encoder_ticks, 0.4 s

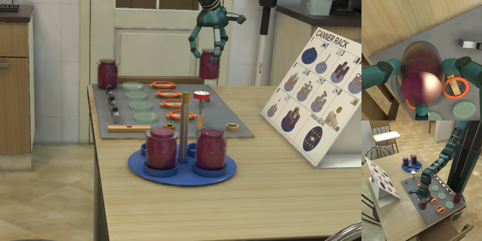R joints -11 32 59 11 -52 162, 613 122 138, 1 1 -100, -91 -42 -1, 60, tips 0 -38 152, 32 19 152, -34 20 152. Torso joints 783. Base. Camera -175 -1592 509, 36 88 -30, 93 -36 5
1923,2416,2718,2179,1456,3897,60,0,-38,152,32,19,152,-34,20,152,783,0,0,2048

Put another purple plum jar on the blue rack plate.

2058,2398,2752,2239,1417,3799,45,0,-10,141,-1,-1,135,1,-1,134,784,0,0,2048
